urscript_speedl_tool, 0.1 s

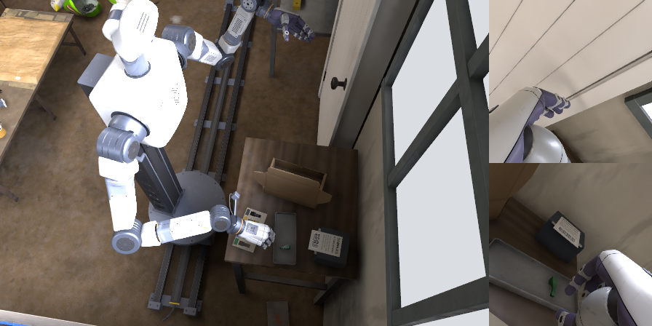R 40 1364 406, 32 94 -10, 92 -33 -22, 10, tips 15 29 124, 16 65 126, 6 43 74, -10 40 66, -21 39 59. L 167 984 1037, 38 21 -90, -84 -32 -43, 96, tips 15 12 123, 21 -106 124, 4 -106 125, -13 -107 122, -28 -104 102. Base. Camera 1435, -3 88 47, 100 3 0

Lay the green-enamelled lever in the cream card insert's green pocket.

speedl(in_tool([0.007, 0.063, 0.029, 0.15, -0.12, 1.44]), a=5) # right
rq_move(229) # right
set_thumb([0.000, 0.000, 0.000]) # right
set_index([0.000, 0.000, 0.000]) # right
set_middle([0.000, 0.000, 0.000]) # right
set_ring([0.000, 0.000, 0.000]) # right
set_little([0.000, 0.000, 0.000]) # right
speedl(in_tool([0.000, 0.000, 0.000, 0.00, 0.00, 0.00]), a=5) # left
rq_move(0) # left
set_thumb([0.000, 0.000, 0.000]) # left
set_index([0.000, 0.000, 0.000]) # left
set_middle([0.000, 0.000, 0.000]) # left
set_ring([0.000, 0.000, 0.000]) # left
set_little([0.000, 0.000, 0.000]) # left
set_base([0.000, 0.000, 0.00])
